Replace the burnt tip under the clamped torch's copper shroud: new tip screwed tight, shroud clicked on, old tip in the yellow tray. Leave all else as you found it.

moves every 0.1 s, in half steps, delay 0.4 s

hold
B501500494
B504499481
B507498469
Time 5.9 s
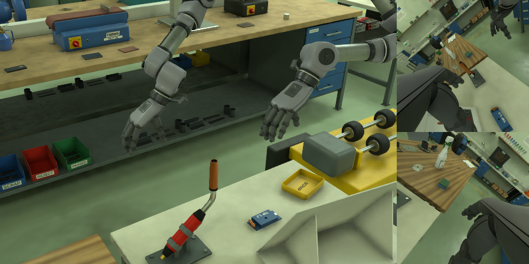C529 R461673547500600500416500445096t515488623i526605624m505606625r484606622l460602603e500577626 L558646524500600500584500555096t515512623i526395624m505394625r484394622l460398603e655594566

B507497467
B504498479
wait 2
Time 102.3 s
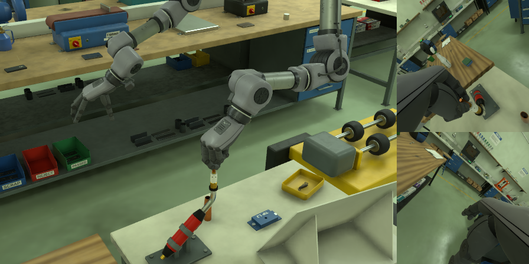C529 R415666575485599500407485467096t515488623i526605624m505606625r484606622l460602603e488584644 L511661501501600499596499528000t514461623i521445626m505453622r488458557l472461551e598613557

L497500499502612499500
L496502500502606499500
L496502502502596499500
L497500504502572499500
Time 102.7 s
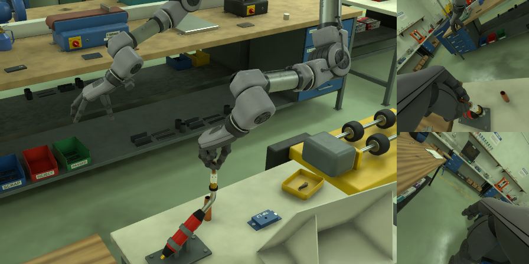C529 R415666575484599500407485467096t515488623i526605624m505606625r484606622l460602603e488584644 L512661500500600499589499455000t514460623i521445626m505453622r488457556l472460551e590606545

L497500504502534499500t505476489i498520491m500501500
hold
L498500505
hold
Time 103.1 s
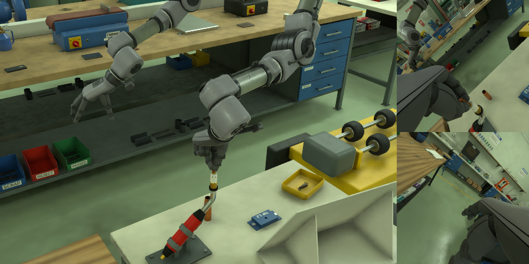C529 R415666575484599500407485467096t515488623i526605624m505606625r484606622l460602603e488584644 L511661500500600499534500406000t514460623i521445626m505453622r488457556l472460551e563594539

hold
Lt502487495i499510496
Lt500499500i500500501m500499500
Lt500501500i500499500
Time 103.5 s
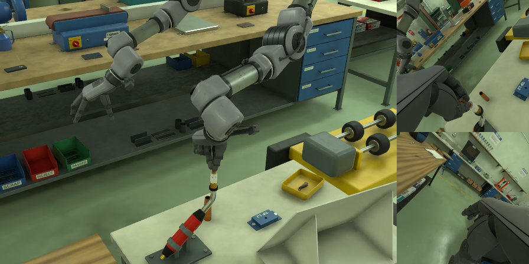C529 R415666575485599500407485467096t515488623i526605624m505606625r484606622l460602603e488584644 L511661500500600500525500403000t514460623i521445626m505453623r488457556l472460551e557590538

L499502503502494499500
L499502503500462500500t500500499i500500499m500498500
L501502502500426500500i500499499m500497500
L504502503500406500500t500503499i500496499m500494501
L501500502501394502500t501506500i501493499m500488502r500502505l500502504
L501500502501386502500t501506501m500486503r500503506l501502505
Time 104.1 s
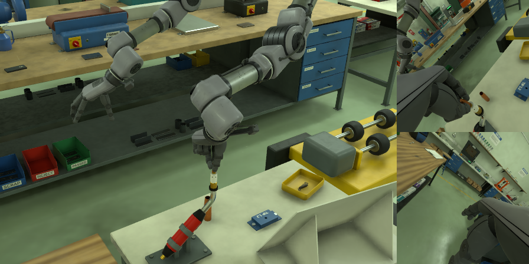C529 R414666575484599500407485467096t515488623i526605624m505606625r484606622l460602603e488584644 L511661500500600500530500405001t515464624i521443626m505453622r488457556l472460551e561593539

L501500502501384502500t500503501i500499500m500491502r500502508l501502506
L496498502499384503500t500499501m500497501r500501506l500501504
L499500503499384503500m500501500r500500504l500500503
L498500501499384503500i500501500l500500502
